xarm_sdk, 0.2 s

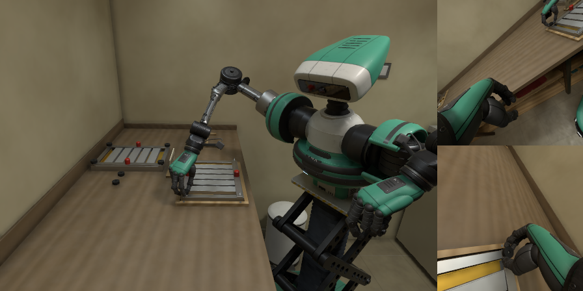R 492 -236 47, 0 0 -100, 92 39 0, 19, tips 14 29 124, 24 62 126, 6 64 126, -10 40 61, -21 40 55. L 327 311 194, -1 0 -100, -88 48 1, 16, tips 15 -31 125, 23 -61 126, 7 -62 126, -10 -40 66, -21 -39 59. Base. Camera 844 552 573, -49 -79 -38, -86 52 3
right.set_servo_cartesian([491.7, -235.9, 47.0, 180.0, 0.0, 113.1])
right.set_gripper_position(166)
right.move_thumb(13.8, 29.3, 123.8)
right.move_index(24.4, 61.7, 125.6)
right.move_middle(6.1, 64.4, 125.5)
right.move_ring(-9.6, 40.4, 61.3)
right.move_little(-20.9, 39.9, 55.1)
left.set_servo_cartesian([327.5, 310.5, 194.4, 179.5, -0.3, -118.5])
left.set_gripper_position(138)
left.move_thumb(15.5, -31.2, 124.8)
left.move_index(23.3, -61.5, 125.7)
left.move_middle(6.7, -62.0, 125.6)
left.move_ring(-10.0, -40.1, 65.9)
left.move_little(-21.5, -39.2, 59.1)
base.move(0.0, 0.0, 0.0)

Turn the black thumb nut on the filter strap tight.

right.set_servo_cartesian([491.6, -236.9, 46.7, 180.0, 0.0, 92.1])
right.set_gripper_position(33)
right.move_thumb(16.6, 46.1, 118.6)
right.move_index(22.2, 51.3, 122.6)
right.move_middle(5.7, 54.4, 121.7)
right.move_ring(-9.5, 40.4, 58.3)
right.move_little(-20.9, 39.9, 53.1)
left.set_servo_cartesian([327.4, 309.8, 194.4, 179.5, -0.3, -118.5])
left.set_gripper_position(139)
left.move_thumb(15.3, -31.4, 125.0)
left.move_middle(6.7, -62.0, 125.7)
left.move_ring(-10.0, -40.0, 65.9)
left.move_little(-21.2, -39.2, 58.5)
base.move(0.0, -0.1, 0.0)
